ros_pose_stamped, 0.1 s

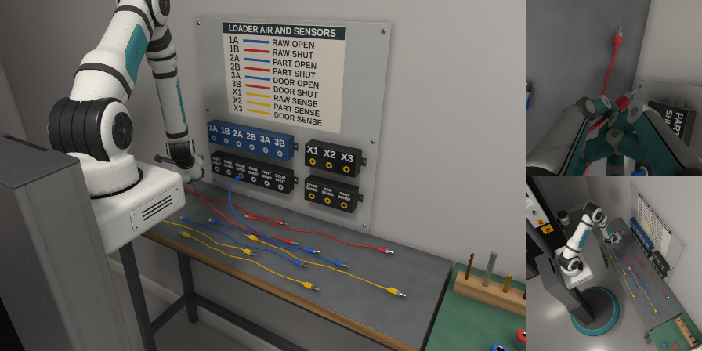R 546 268 1008, 52 42 -74, 78 -60 20, 13, tips 0 -6 144, -13 4 120, 15 22 108, -5 10 149, 20 7 92. Base. Camera -322 -642 1646, 73 51 -46, 56 -83 -4
pose: {position: {x: 0.5456, y: 0.2679, z: 1.0080}, orientation: {x: -0.821, y: -0.444, z: -0.351, w: 0.068}}
gripper: {position: 0.0130}
thumb: {thumb_x: 0.0000, thumb_y: -0.0056, thumb_z: 0.1435}
index: {index_x: -0.0129, index_y: 0.0040, index_z: 0.1204}
middle: {middle_x: 0.0155, middle_y: 0.0222, middle_z: 0.1082}
ring: {ring_x: -0.0048, ring_y: 0.0097, ring_z: 0.1486}
little: {little_x: 0.0200, little_y: 0.0067, little_z: 0.0923}
base: {forward: 0.0000, left: 0.0000, turn_left: 0.000}

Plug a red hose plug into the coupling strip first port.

pose: {position: {x: 0.5466, y: 0.2665, z: 1.0183}, orientation: {x: -0.857, y: -0.380, z: -0.347, w: 0.038}}
gripper: {position: 0.0097}
thumb: {thumb_x: 0.0000, thumb_y: 0.0045, thumb_z: 0.1365}
index: {index_x: -0.0141, index_y: 0.0042, index_z: 0.1185}
middle: {middle_x: 0.0155, middle_y: 0.0223, middle_z: 0.1081}
ring: {ring_x: 0.0004, ring_y: -0.0067, ring_z: 0.1391}
little: {little_x: 0.0201, little_y: 0.0068, little_z: 0.0933}
base: {forward: 0.0002, left: 0.0000, turn_left: 0.000}
